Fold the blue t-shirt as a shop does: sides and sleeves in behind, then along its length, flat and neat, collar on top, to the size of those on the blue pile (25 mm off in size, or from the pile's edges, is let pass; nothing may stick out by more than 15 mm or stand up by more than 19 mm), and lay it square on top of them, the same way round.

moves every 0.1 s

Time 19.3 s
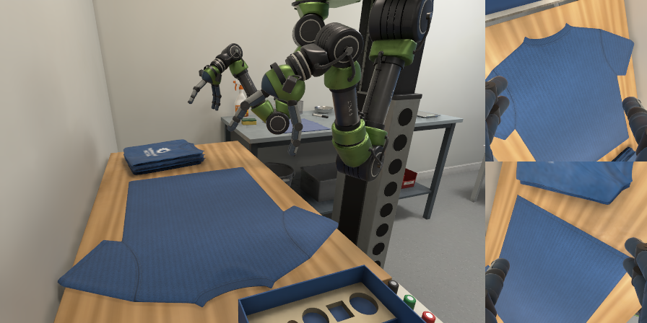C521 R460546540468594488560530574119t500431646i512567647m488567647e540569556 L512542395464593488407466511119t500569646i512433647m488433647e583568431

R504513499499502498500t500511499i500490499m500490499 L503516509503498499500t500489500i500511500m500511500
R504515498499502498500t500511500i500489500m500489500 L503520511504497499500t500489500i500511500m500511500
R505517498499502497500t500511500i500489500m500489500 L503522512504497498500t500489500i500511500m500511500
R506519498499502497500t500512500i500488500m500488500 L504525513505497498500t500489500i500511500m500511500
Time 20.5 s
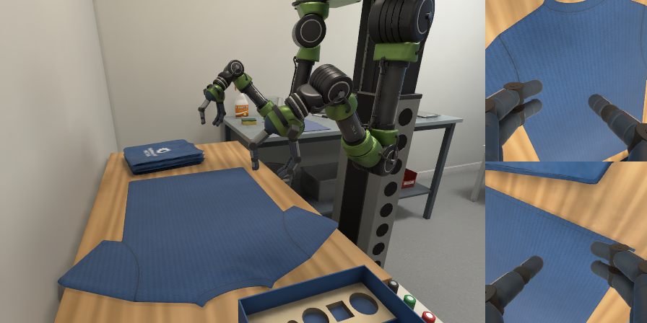C521 R466566538477597489569524568048t500468645i512533646m488533646e556572554 L517566408473596498404473497048t500532645i512467646m488467646e602572450

R513529499500504495500t500505499i500496500m500496500 L517534519504495496500t500488497i500510498m500510498
R514529499500504495500t500513497i500490498m500490498 L519534520503496495500t500497500i500502500m500502500
R516530499500504495500t500499500i500499500m500499500 L521534520503496495500t500493499i500506500m500506500
R516529500501503495500t500496501 L523533520503496495500t500505501i500498501m500498501
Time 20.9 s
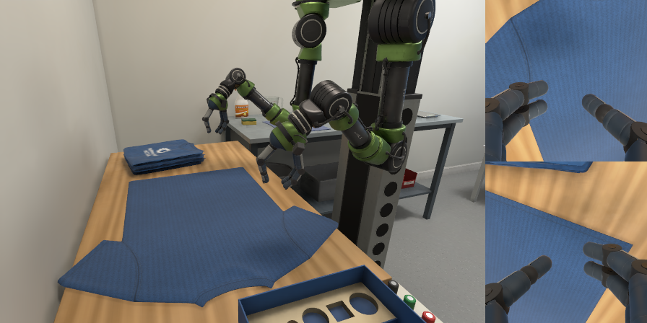C521 R470575538482598490573520566033t500476644i512526646m488526646e564572554 L523576414477597500403477491036t500526645i512473646m488473646e613572457

R517529500501503495500 L524533520503496495500t500505501
R518529500502503496500 L525531520502496495500
R519529501502503496500 L526531519501497495500
R519529501502503496500 L527529518501497495500i500499500m500499500
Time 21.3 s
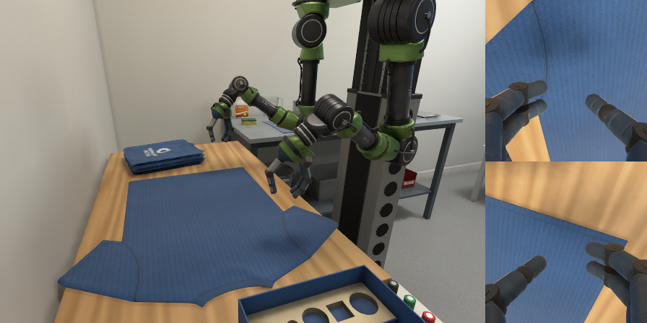C521 R475584538487599492576515563042t500470645i512529647m488529647e572572554 L530587420483598502402483487041t500530645i512472646m488472646e624569463

R520528502502503496500 L528528518501497494500
R520527502502502496500 L529526518501497494500
R520526502502502496500 L529525517500498495500
R520525502502502496500 L529523516500498495500
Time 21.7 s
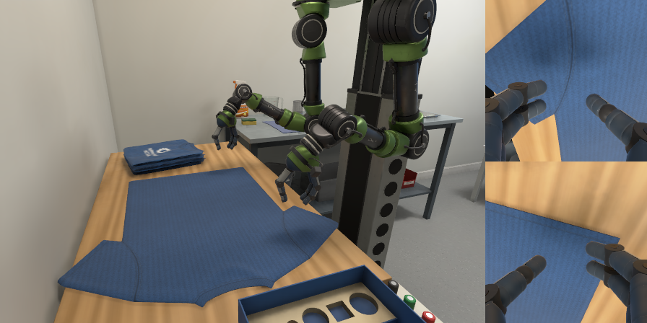C521 R481592539491599494578511562042t500470645i512529647m488529647e580571554 L538594425488599502402489484042t500530646i512471646m488471646e635565468

R520524502502502496500 L529522515500498495500
R520522502502502496500 L529520514500498495500
R519521502502502496500 L528518513499499496500
R518519502502502497500 L527516512499499496500
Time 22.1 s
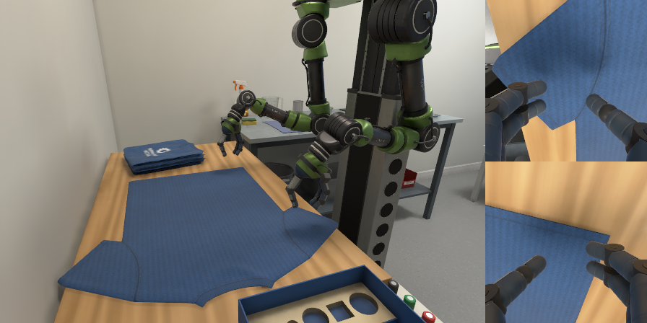C521 R487600539495600497580506560042t500470645i512529647m488529647e586570555 L548602430494600502402494482042t500530646i512471646m488471646e644560471

R517518503502501497500 L525515511499500496500
R516516502502501498500 L523513510499500496500
R515515502502501498500 L522512509499500496500
R513513502502501498500 L520510507
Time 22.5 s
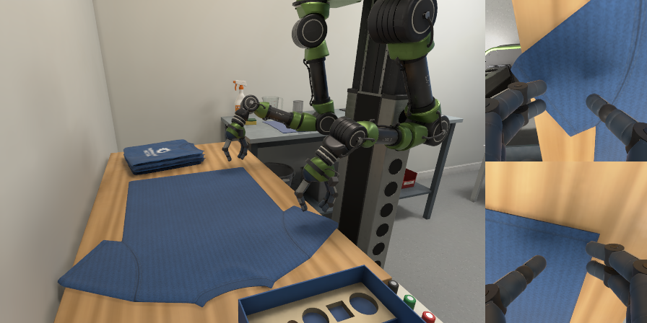C521 R492605540498600499581502559042t500470645i512529647m488529647e592569555 L555606433498600501402498482042t500530646i512471646m488471646e651556473

R512511502 L517508506499499498500
R508508502 L512505504
L506503503500500499500
L503501501
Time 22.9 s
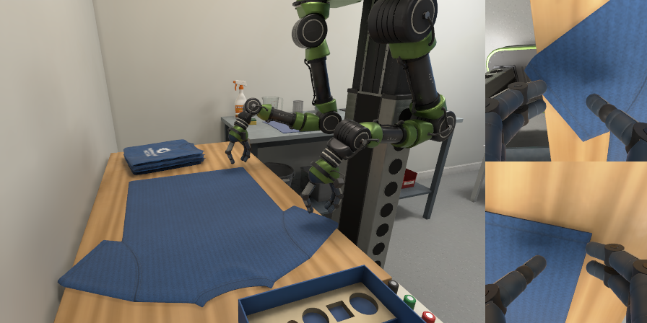C521 R495608541499600500581501559042t500470645i512529647m488529647e595568555 L559608435499600500402499481042t500530646i512471646m488471646e655553474

R501500500500500499500
hold
hold
hold
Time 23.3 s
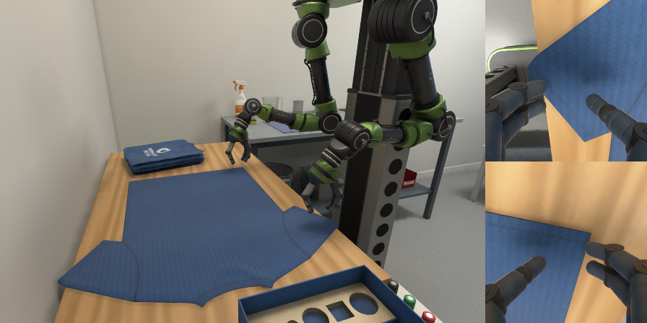C521 R496608541500600500581500559042t500470645i512529647m488529647e594568555 L560608435500600500402500481042t500530646i512471646m488471646e655553474

hold
hold
R499500499 L499500500
hold
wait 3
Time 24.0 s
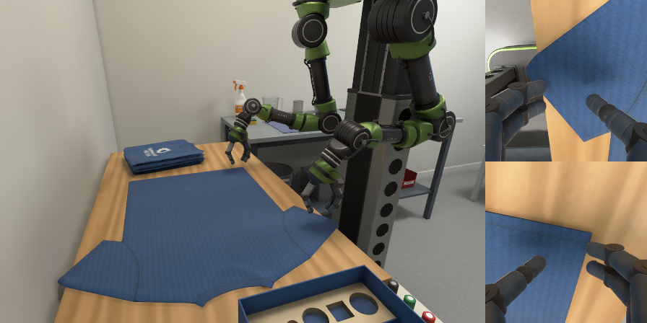C521 R495608541500600500581500559042t500470645i512529647m488529647e594568556 L559608435500600500402500481042t500530646i512471646m488471646e655553474

R500505500 L500506499
R499511499 L500511499
R499515499 L500515498
R499515498 L499515499
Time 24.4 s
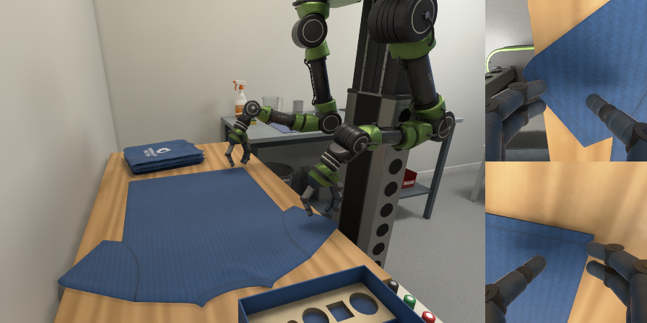C521 R495611541500600500581500559042t500470645i512529647m488529647e594568556 L559611434500600500402500481042t500530646i512471646m488471646e655553474

R500514498 L500514499
R500512499 L500512499
R500511499 L500510499
R500509499 L500509499
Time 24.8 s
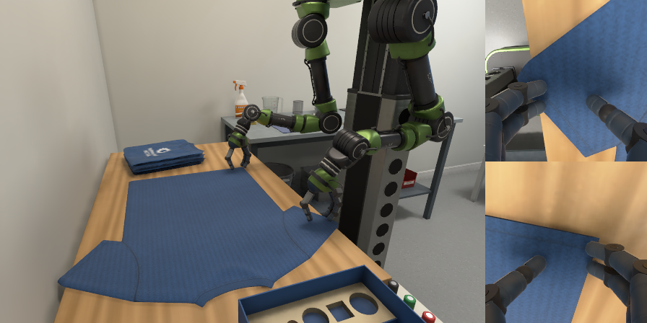C521 R495615540500600500581500559042t500470645i512529647m488529647e595568556 L559615434500600500402500481042t500530646i512471646m488471646e654553475

R500508499 L500507499
R500506499 L500506499
R500504500 L500505499
hold
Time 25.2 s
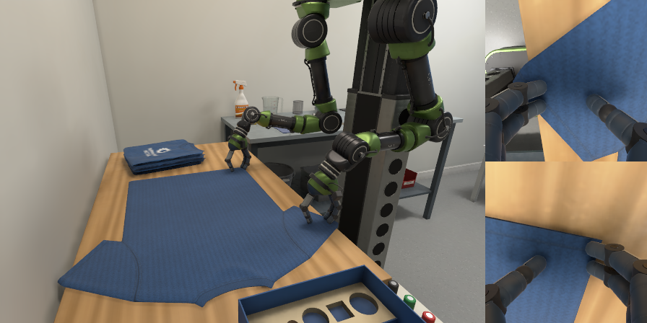C521 R495617540500600500581500559042t500470645i512529647m488529647e595568556 L559617434500600500402500481042t500530646i512471646m488471646e653554475

R500501500
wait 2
R500501500 L500501500
R500502500 L500502500
R500503500 L500503500
R500503500 L500503500
R500503500
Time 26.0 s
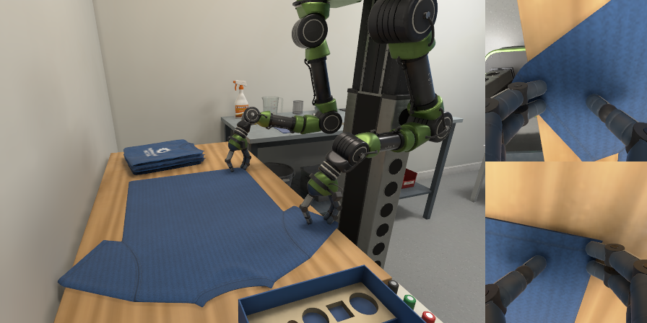C521 R495617540500600500581500559042t500470645i512529646m488529647e595568556 L559617434500600500402500481042t500530645i512471646m488471646e653554475

L500503500
Li500499501m500499501
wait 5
Ri500501501
Rt500505500i500496501m500495500 Lt500495500i500505500m500505500
R499503499 L499503500500500499500
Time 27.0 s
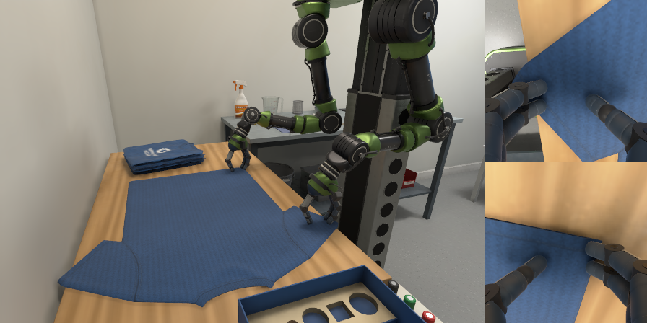C521 R495617540500600500581500559039t500472645i512528647m488527646e594568556 L559617434500600500402500481039t500528645i512473647m488473647e653554475

R498502498500500499500t500505500i500495500 L497502499t500495500i500505500m500505500
R496502497t500505500i500495500m500495500 L496502499t500495500i500505500m500505500
R496502497t500505500i500495500m500495500 L496502499t500495500i500505500m500505500
R496502497t500505500i500495500 L496503499t500495500i500505500m500505500
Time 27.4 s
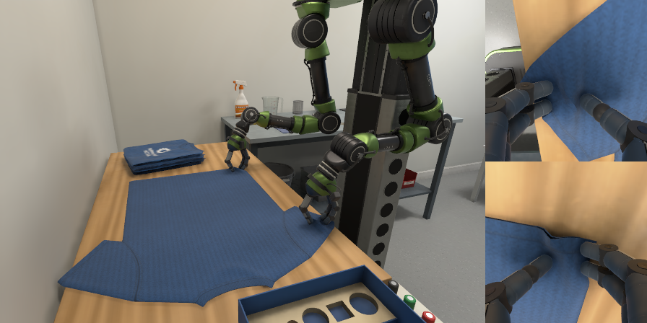C521 R494618539501600500581499559028t500477645i512523646m488522646e593568556 L558617433500600500402500481028t500523645i512478646m488478646e652555474

R496502497t500505500i500496500m500495500 L496503499t500496500i500505500m500505500
R497502497t500505500i500496500m500496500 L496502500t500496500i500505500m500504500
R497502497t500505500i500496500m500495500 L496502500t500496500i500504500m500504500
R497502497t500505500m500495500 L496502500t500496500i500504500m500504500
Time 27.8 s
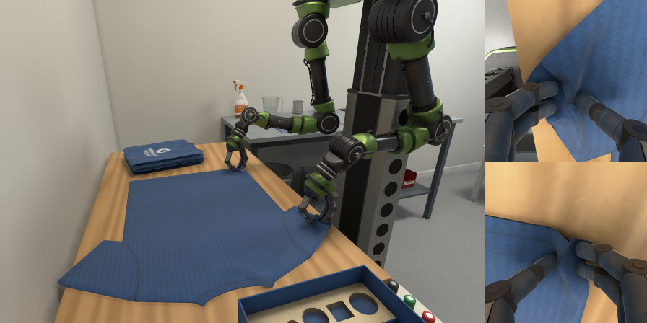C521 R493618538501600500581499559017t500483645i512518646m488517646e592569556 L556617433501600500402501481018t500518645i512484646m488483646e652555472

R496502498t500505500i500497501 L496502499t500496500i500504500m500504500
R496502498t500505500i500497501m500496500 L496502499t500496500i500504500m500504500
R496502498t500505500i500496500m500496500 L496502499t500496500i500504500m500504500
R497503497t500505500i500496500m500495500 L496502499t500496500i500504500m500504500
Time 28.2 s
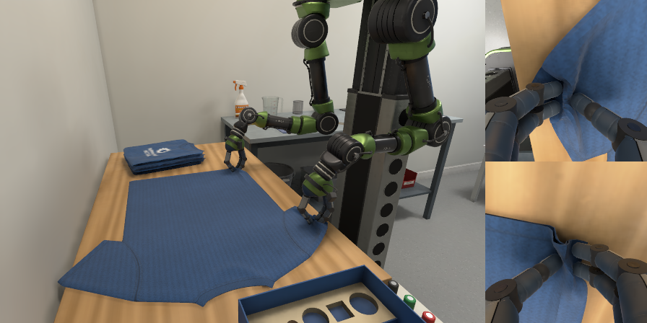C521 R492618538501600500581499559008t500488645i512514646m488513647e591569557 L555617433501600500402501481008t500513645i512488646m488488646e651556471

R497503498t500505500i500496500m500495500 L496502499i500504500m500504500
Rt500505500i500496500m500495500 Lt500497501i500504501m500504501
Rt500505500i500496501m500495500 Lt500497501i500504501m500504501
R499503499t500501500i500496501m500494500 Lt500497500i500505500m500504500
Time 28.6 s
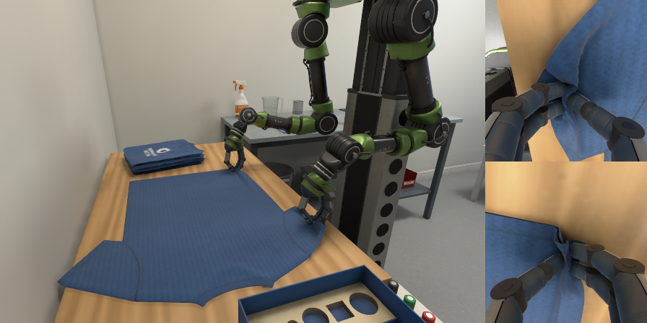C521 R491617537501600500581499559002t500491646i512511647m488510647e590569557 L554617433500600500402501481000t500510646i512492647m488492647e650557471

Ri500495500 L500503500500500499500t500495500i500506500m500506500
Ri500494499m500498499 Lt500495500i500506500m500506500
Ri500493499 Lt500499500i500506500m500506500
Lt500493497i500506497m500506497
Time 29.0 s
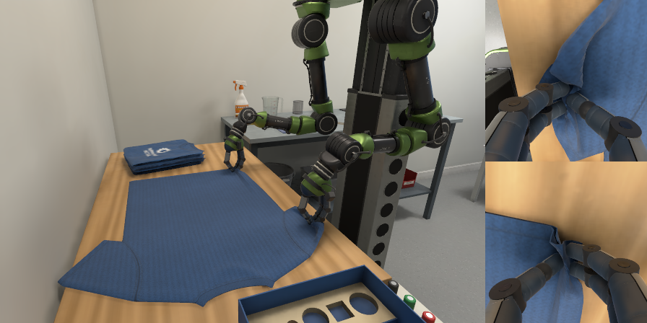C521 R491617537501600500581499559002t500490646i512508647m488509647e590569557 L554617433501600500402501481000t500510647i512495648m488495648e650557471

R500503500t500507497i500496498m500494498 Lt500484493i500513494m500512494
Rt500515493i500490495m500487495 Lt500476487i500518490m500518490
Rt500523488i500484492m500481492 Lt500475486i500519490m500519490
R500503500t500524487i500483492m500480491
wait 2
R500501500 L500499500
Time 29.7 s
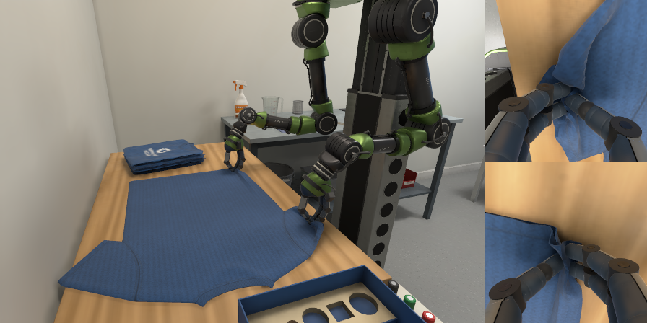C521 R491617537501600500581499559000t500491646i512507646m488508647e590569557 L554617433501600500402501481000t500508646i512496647m488496647e650557470

R499498500 L499492500
R499495500501500499500 L496485499
R498493499 L494479499
R498491499 L492475498501500499500
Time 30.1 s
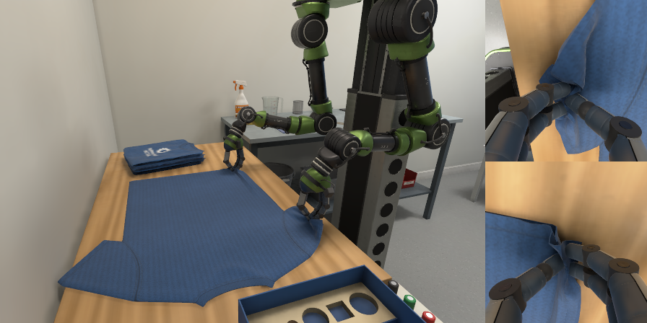C521 R491616537502600501581498559000t500491646i512507647m488508647e589570557 L553613432501600500402501481000t500508646i512496647m488496647e649558470

R497490499 L491473497
R496489499500499499500 L489472496
R495489499 L487471495501500499500
R494489498501499498500 L484470495500501498500
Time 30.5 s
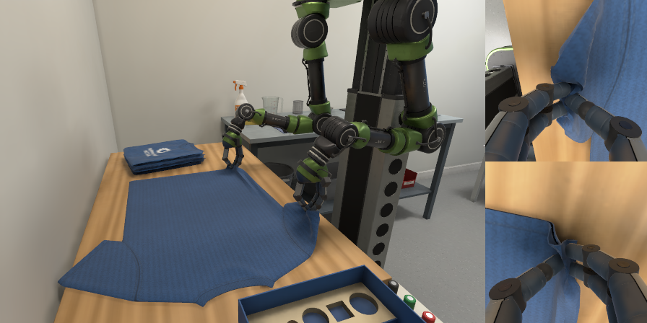C521 R490613537502600501581498559000t500491646i512507647m488508647e587570557 L550606431502600501402502481000t500508646i512496647m488496647e645561468

R493489498501499498500 L482469494501501498500
R493489497501499498500 L479469493501501498500
R492489497500499498500 L478469492501500497500
R491489497500499498500 L475470491
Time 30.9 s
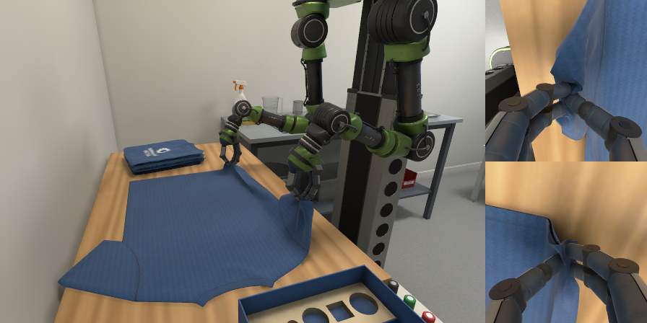C521 R487610536505600502580495560000t500491646i512507647m488508647e583571556 L543595429505600502402505482000t500508646i512496647m488496647e635566463

R491490497501498498500 L474472491501501497500
R490490497501498497500 L472475491501501497500
R491491497501498497500 L471477491501501497500
R490492497 L470480490501501497500
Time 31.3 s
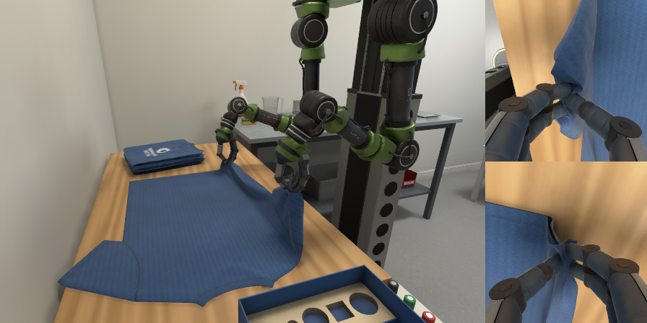C521 R484607535507600503578492562000t500491646i512507647m488508647e577572556 L534587426508600503402508483000t500508646i512496647m488496647e620571457

R490493497501499497500 L470482490
R490494497501498497500 L471485490501501498500
R491495497 L472487491501501498500
R491496497500498498500 L474490491501501498500
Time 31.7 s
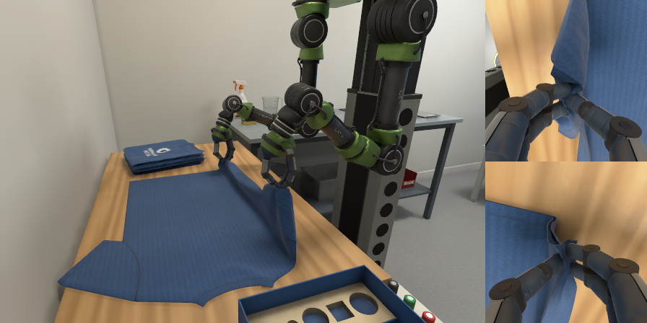C521 R481605534510599504577490563000t500491646i512507647m488508647e571572555 L525583423510599504402511484000t500508646i512496647m488496647e606572451

R492497497500499498500 L475492492501501498500
R492497497500499498500 L478495492
R494497498501499498500 L480496493500500498500
R495498498 L485498495500500499500
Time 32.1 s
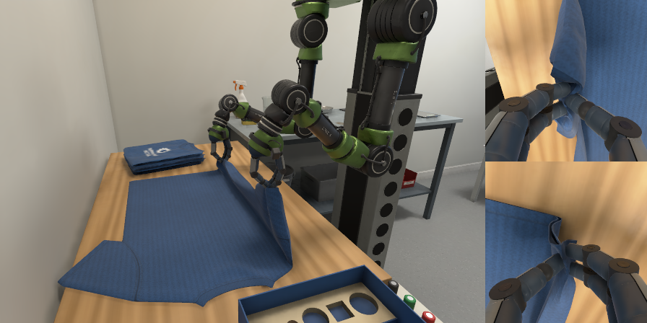C521 R478604533512599504576488564000t500491646i512507647m488508647e567572554 L518581420513599505402513485000t500508646i512496647m488496647e596572447

hold
L496499499
hold
hold
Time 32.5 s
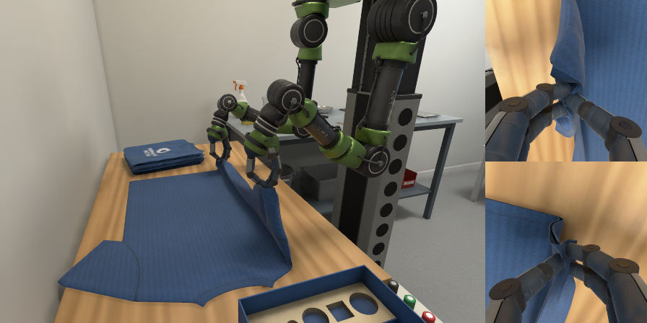C521 R478604532513599505576487564000t500491646i512507647m488508647e565572554 L516581420513599505402513485000t500508646i512496647m488496647e593572446

hold
hold
hold
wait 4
R499500500 L496500498500500499500
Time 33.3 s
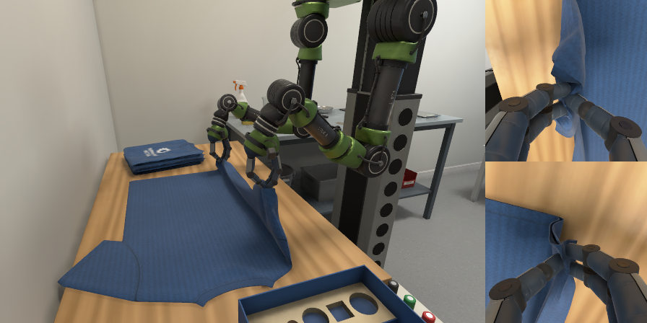C521 R478604532513599505576487564000t500491646i512507647m488508647e565572554 L516581420513599504402513485000t500508646i512496647m488496647e593572446

R497499499500499499500 L490500496
R495499498500499498500 L484500494501501498500
R493499498 L480501493
R492500497500499498500 L477503493501501498500
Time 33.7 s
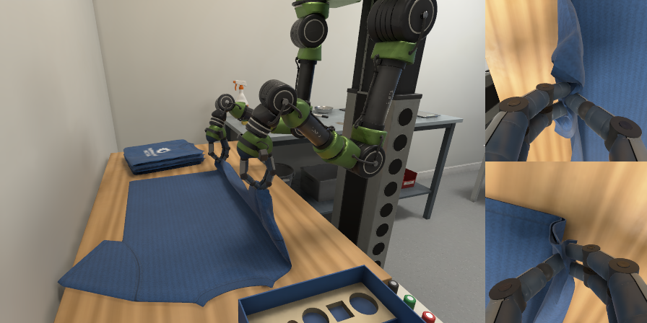C521 R476604532514599505575486564000t500491646i512507647m488508647e563572554 L511581418515599505402515485000t500508646i512496647m488496647e589571444

R492501497501499498500 L475504492
R491501497501498497500 L474506491501501498500
R491502497 L473509491501501498500
R490503497500498497500 L471512490501501498500
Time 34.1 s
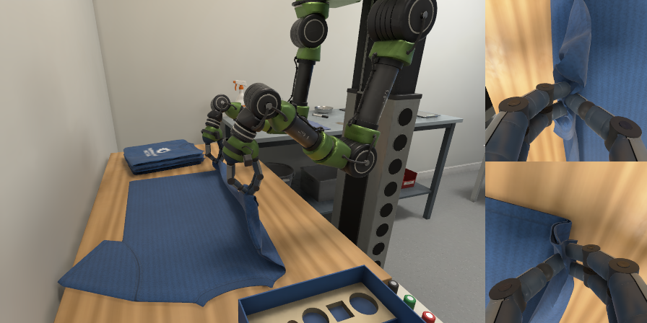C521 R473605531517598506574483565000t500491646i512507647m488508647e559572553 L503584415517598506403518487000t500508646i512496647m488496647e581569442

R490504497 L471514490501500498500
R490504497500498498500 L471517490501500498500
R491506497501498498500 L472519490501500498500
R491506497501498498500 L473522491501501498500
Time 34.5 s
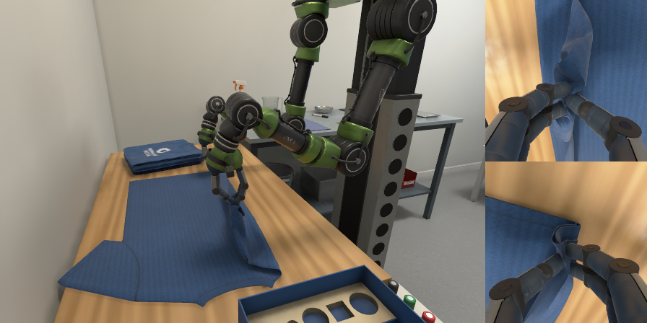C521 R470606530519598507572481567000t500491646i512507647m488508647e554572552 L494589412520598507403521487000t500508646i512496647m488496647e574567439

R491508497501499497500 L474525491
R492508497 L476526492500501498500
R492508497500499498500 L478528493
R494509498 L481528494500501499500
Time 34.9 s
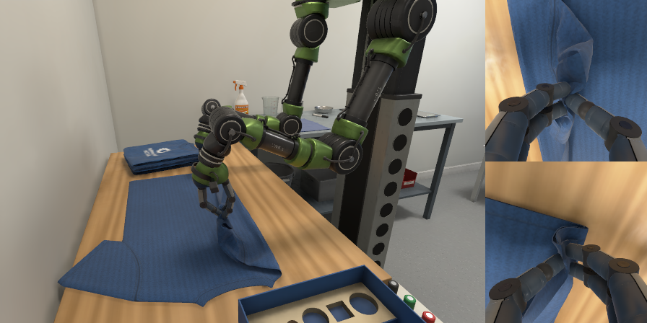C521 R467609529522597508571479567000t500491646i512507647m488508647e550571551 L486598410523597508404524488000t500508646i512496647m488496647e569565437

R495509498500499499500 L483529494501500499500
R496509499500499499500 L485528495
R496508499500499499500 L487528495
R497508499 L489526496500500500500
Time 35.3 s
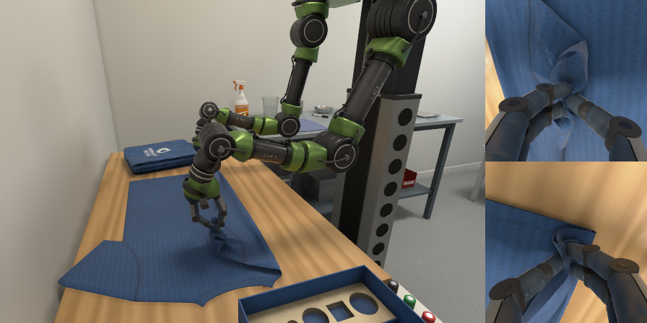C521 R465612528523597508570478568000t500491646i512507647m488508647e549571551 L481607408524597509404525488000t500508646i512496647m488496647e565563436

R497508499 L492525497
R498507499500500499500 L494522498
R499506500 L496519499500501500500
R500504500 L497513499
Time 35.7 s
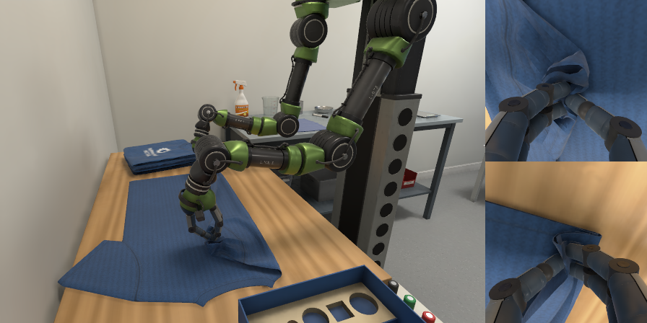C521 R464614528524597508569477568000t500491646i512507647m488508647e547570551 L479614407525597509404525489000t500508646i512496647m488496647e563562435

hold
hold
hold
hold
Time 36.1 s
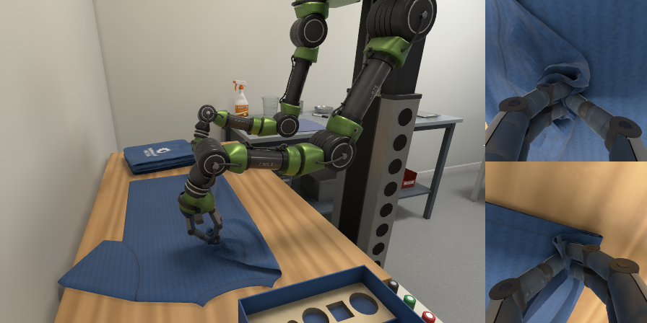C521 R464615528524597508569477568000t500491646i512507647m488508647e547570551 L479615407524597509404525489000t500508646i512496647m488496647e563562435

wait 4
R500499500500500501500t500523487 L500499500499500501500
R499499500500500503500t500517491i500488494m500487493 L499499499499500503500t500482490i500513493m500512493
R498499500499500504500t500502496i500501497m500500497 L498499499499500504500t500498496i500498497m500498497
R498500500499500505500t500489499i500512499m500511499 L497499499499500505500t500512499i500486499m500485499
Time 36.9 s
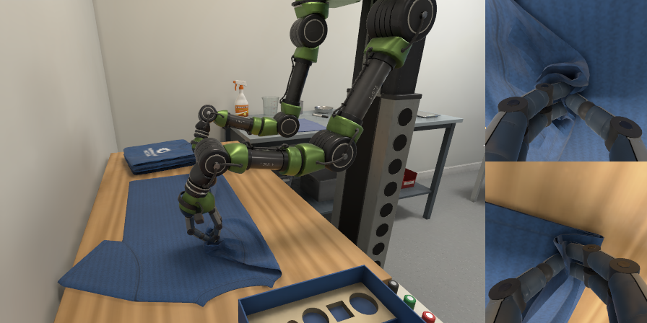C521 R464615528523597508570478568000t500491645i512508647m488508647e548571551 L478615407523597508403524489000t500508646i512496647m488496647e564563435

R497500500498500505500t500486500i500513500m500514500 L497499499498500505500t500515500i500483500m500483500
R497500500498499505500t500486501i500513501m500514501 L497500499498500505500t500515502i500484501m500483502
R497499499498500505500t500494501i500506501m500507501 L498500499498500505500t500507501i500492501m500492501
R497499499498500505500m500502501 L497500499499500505500t500502500i500498500m500498500
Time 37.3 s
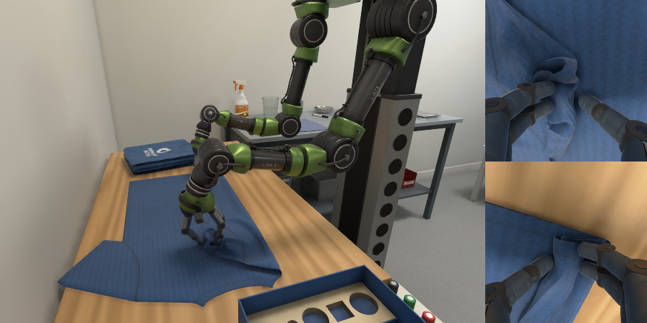C521 R463615528517598506571483569028t500477645i512521646m488522646e550571551 L477615406517598506402518489028t500523645i512479646m488478647e565563436

R496499499498500505500m500499500 L495499498499500505500m500501500
R494500499499501505500t500501500m500499500 L492499496498500505500t500499500
R493500499499501505500i500499500 L490499495498501505500
R492501499499501506500 L489500494498501506500
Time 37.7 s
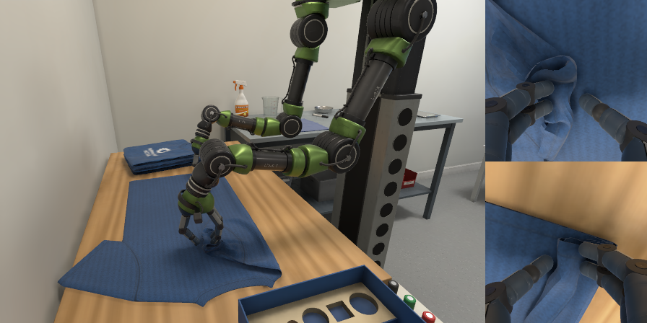C521 R461615527512599504572488568027t500477645i512522646m488521647e551571551 L475615405512599504401513489027t500522645i512479646m488479647e566564436

R492500499498501506500 L489500494498501506500
R492500499498501506500 L489500494498501506500
R492500500498501506500 L489500495498501506500
R492500500498502506500 L489500495498502506500
